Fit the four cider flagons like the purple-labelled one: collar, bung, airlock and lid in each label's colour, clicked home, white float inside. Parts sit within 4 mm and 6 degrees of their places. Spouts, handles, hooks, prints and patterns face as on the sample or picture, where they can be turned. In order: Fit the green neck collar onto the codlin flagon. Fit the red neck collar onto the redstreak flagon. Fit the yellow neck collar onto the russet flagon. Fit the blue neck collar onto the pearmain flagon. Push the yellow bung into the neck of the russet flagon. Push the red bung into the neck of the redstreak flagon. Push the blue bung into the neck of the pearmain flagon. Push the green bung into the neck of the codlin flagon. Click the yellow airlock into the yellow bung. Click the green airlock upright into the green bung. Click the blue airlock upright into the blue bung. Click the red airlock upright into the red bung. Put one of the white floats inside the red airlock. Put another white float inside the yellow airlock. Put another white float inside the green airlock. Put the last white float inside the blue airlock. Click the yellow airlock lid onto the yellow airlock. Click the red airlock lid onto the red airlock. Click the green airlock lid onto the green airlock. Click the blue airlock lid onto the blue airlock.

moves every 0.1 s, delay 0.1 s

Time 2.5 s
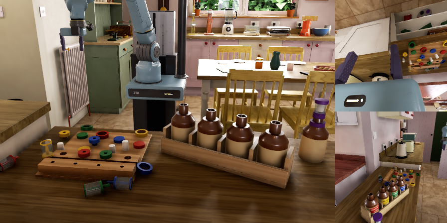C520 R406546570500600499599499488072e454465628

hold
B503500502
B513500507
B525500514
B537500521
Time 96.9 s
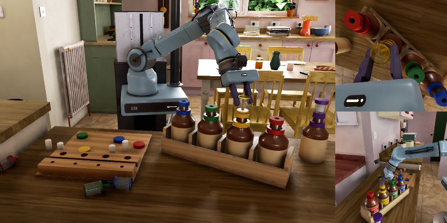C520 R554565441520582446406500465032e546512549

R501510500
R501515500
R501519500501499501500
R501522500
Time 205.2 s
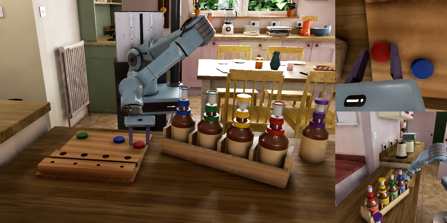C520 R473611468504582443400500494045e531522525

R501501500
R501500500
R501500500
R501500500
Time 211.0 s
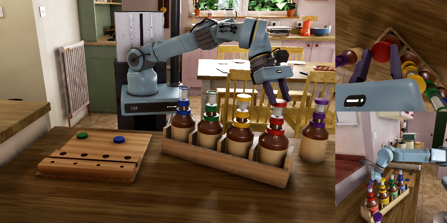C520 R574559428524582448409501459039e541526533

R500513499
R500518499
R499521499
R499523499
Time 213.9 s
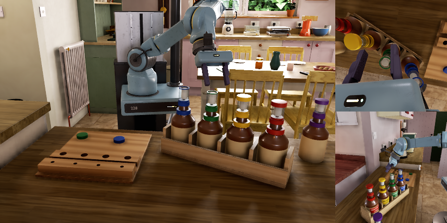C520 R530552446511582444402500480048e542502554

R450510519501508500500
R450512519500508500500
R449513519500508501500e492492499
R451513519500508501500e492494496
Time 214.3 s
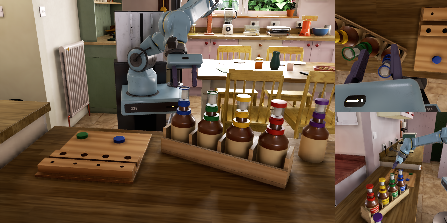C520 R507556455505582443400501492045e538495555

R451516519501508500500e489494492
R451518518501508500500
R452519518500507500500
R452520519500507500500
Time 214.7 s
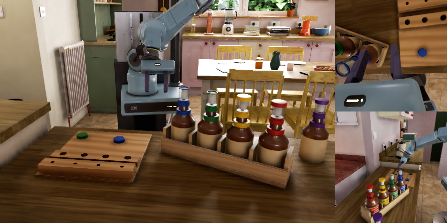C520 R486563463498582443400500504045e533493552

R452521519500507500500
R454523518501507500500e486506477
R455524517501507500500
R455525517500507500500
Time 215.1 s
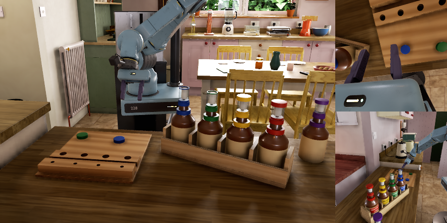C520 R465572471492582444401500515045e525492544

R454526518500507500500
R456526518500507500500
R457529517500507500500
R457530517500507500500
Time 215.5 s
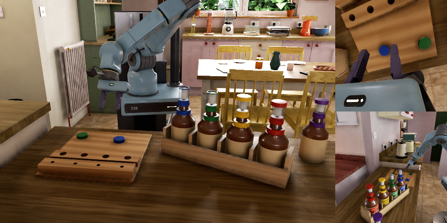C520 R445583479486582445403500525045e516498531

R458530517500507500500e473528464
R459530517500506500500e471531465
R465530514500505500500e471529470
R472528511500504500500e475527476
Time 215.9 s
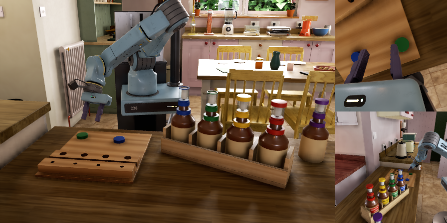C520 R426597486480582446406500535045e504510515

R483520507500503500500
R493513503
R499506501
R500502500
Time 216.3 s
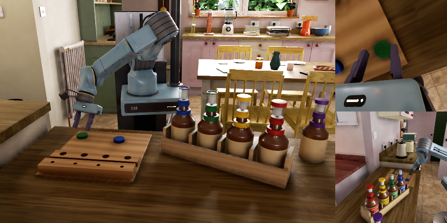C520 R418606489478582447408500539045e496519508

hold
hold
R500503499
R500506499
R500510498
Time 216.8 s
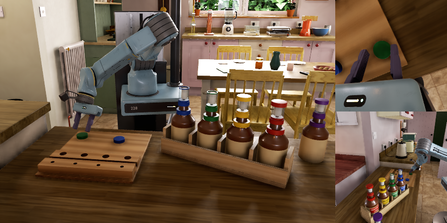C520 R418607489478582447408500539045e496520507

R500512499
R500511499
R501507500500500500485
hold
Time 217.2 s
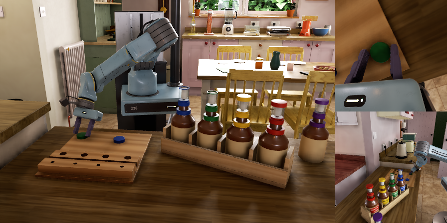C520 R418611489478582447408500539045e496524505

R501500500
R501500499
R501500499
hold
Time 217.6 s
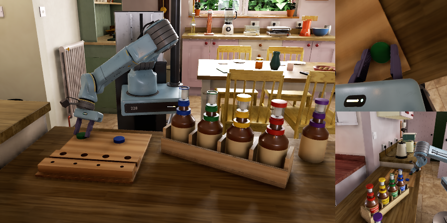C520 R418612488478582447408500539040e496525505

hold
R500496500
R501491500
R505483500
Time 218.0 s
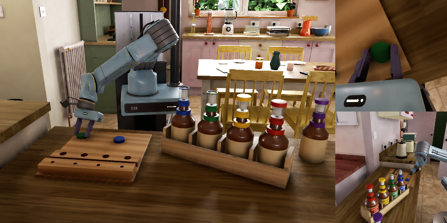C520 R418612488478582447408500539039e496524506

R512476500500499500500
R524472501501497500500
R534471502500496500500
R540472502500496500500e535471533
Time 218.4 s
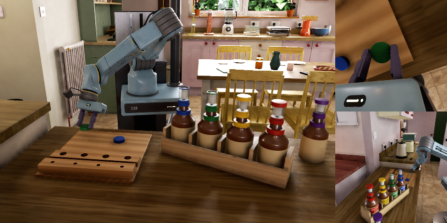C520 R424602488479582447407500537039e502514512

R543472501500495500500e536471538
R544472501500495500500e533471542
R544472501500495500500e530471546
R544472500500494500500e527473548
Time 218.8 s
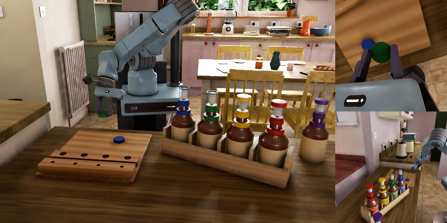C520 R443590489483582446405500530039e517501528

R543473498500494500500e523476548
R545473497500494500500e519477550
R546474497500494500500
R545475496500494500500
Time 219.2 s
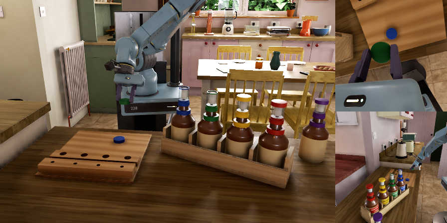C520 R462578489488582444402500522039e527490550

R544475495500493500500
R546476494500493500500
R546477492499493500500
R546479490499492500500
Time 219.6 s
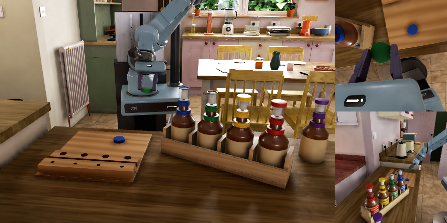C520 R483566487494582444401500511039e531483569

R547480488500491500500
R548482486500490500500
R547485483500490500500
R545489478500490500500
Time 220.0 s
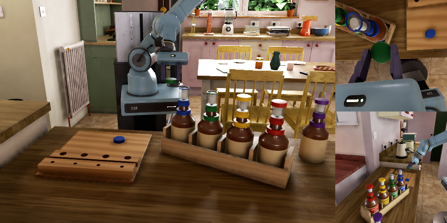C520 R501558483500582443400500500039e536484578

R544493474500488500500
R539499471500488499500
R533502471500489499500
R525504476500491500500
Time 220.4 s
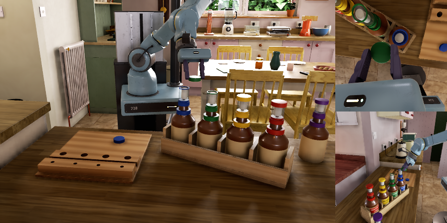C520 R520554473509582444401500484039e539488574

R514503486500494500500
R505501493
hold
R500500500
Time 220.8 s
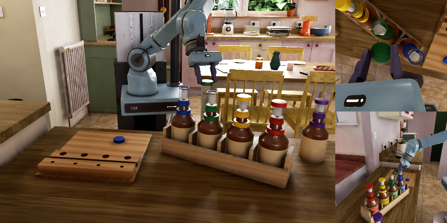C520 R530555464516582446404500472039e539491567

hold
hold
R501500497
R502501492
R503502486
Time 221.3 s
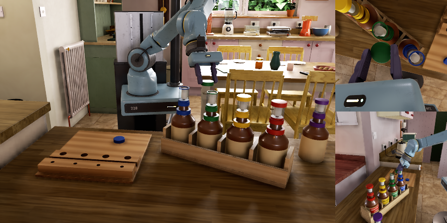C520 R530555463516582446404500472039e539491567

R504502481
R506502481
R505503484
R503503490499500499500
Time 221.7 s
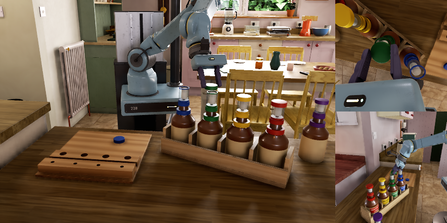C520 R532556455516583446404500472039e540495561

R501504495
R500505498
R500506500
R500506501
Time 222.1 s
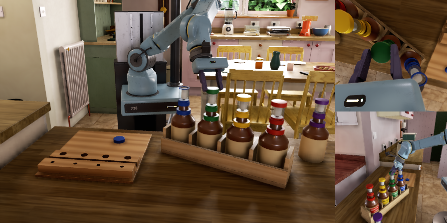C520 R533558453516582445404500472039e540497558

R500506500
R500505500
R500504500
hold
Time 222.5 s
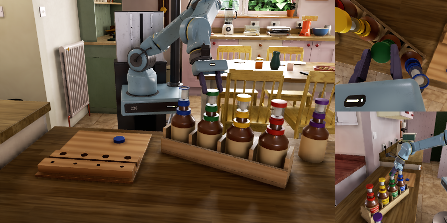C520 R533560453517582445404501472039e541497558

hold
R500506500
R500509500
R500513500
R500517500
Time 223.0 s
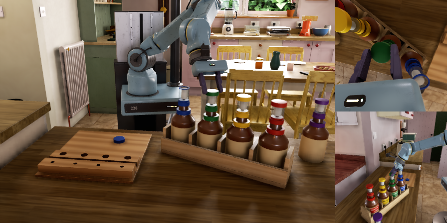C520 R533560453517581444404502472039e541497558

R500520500
R500521500
R500522500
hold
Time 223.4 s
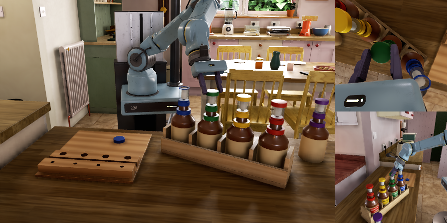C520 R533561453519580443404504473039e540497558

R500521499503499505500
hold
hold
R500518500
R500515499
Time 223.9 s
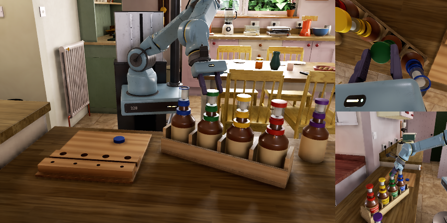C520 R533561453519580443404503472039e540497557

R500509499
R500504499502500504510
R499501500501500503509
R499495500
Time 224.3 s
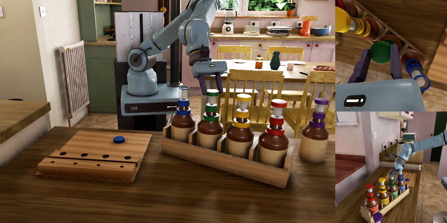C520 R533562453517582445404502472043e540497557

R498493501
R498494501
R495489505e499495505
R490483509
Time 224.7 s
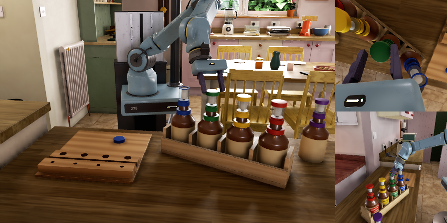C520 R532559453516582445404501472048e540496558

R479483516500503500500
R467487521501505500500
R459494524501505500500
R454500524500506500497
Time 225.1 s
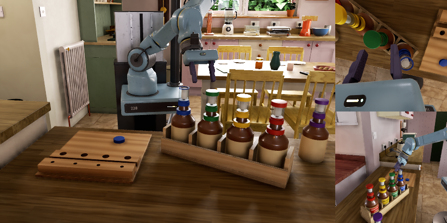C520 R525553459515582445403501475048e537490564

R452506524500507500500
R452512522500507501500
R452519519500507501500
R453523516501506500500e486495488
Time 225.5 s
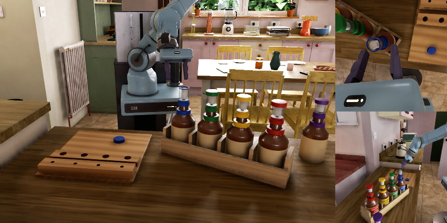C520 R503555470509582443401500485045e529482567

R456528514501506500500e489500480
R458533512500506500500e491505474
R461535509500506500500
R463538507501505500500
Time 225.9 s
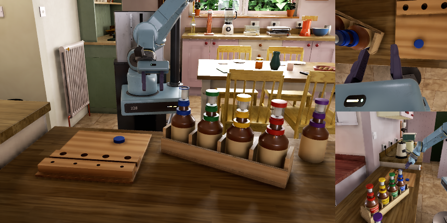C520 R483567476504582443400500494045e524481559

R464541505501505500500
R465542504500505500500
R468543503500505500500
R470544501500504500500e496542454
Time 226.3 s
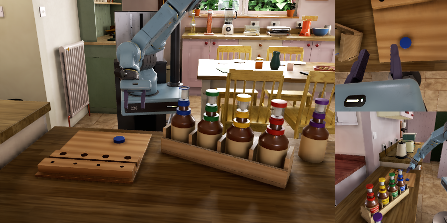C520 R469582478499582443400500502045e521492541

R475542500500503500500e496543458
R480538500500503500500
R488527501
R495516500
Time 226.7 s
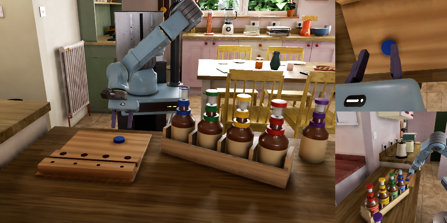C520 R455602479495582443400500508045e519509523

R500506500
hold
hold
hold
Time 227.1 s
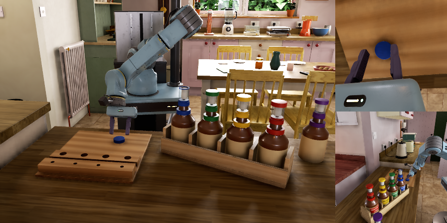C520 R454606479495582443400500508045e518513520

R499503500
R499507500
R499511500
R500513500
